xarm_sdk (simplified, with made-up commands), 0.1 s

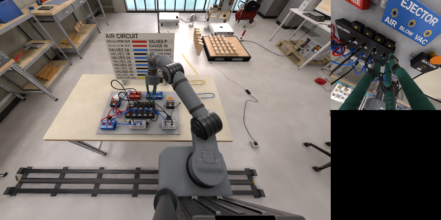R 532 270 86, -42 8 -90, 84 -34 -43, 25. Base. Head 0 57. Camera 10 169 760, 54 0 -84, 0 -100 0
arm.set_servo_cartesian([531.7, 269.6, 86.0, -154.7, 4.2, 69.8])
arm.set_gripper_position(163)
base.move(0.0, 0.0, 0.0)
head.move(-0.1, 57.2)

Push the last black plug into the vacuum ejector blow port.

arm.set_servo_cartesian([538.9, 267.5, 106.2, -154.6, 4.3, 69.9])
base.move(0.0, 0.1, 0.0)
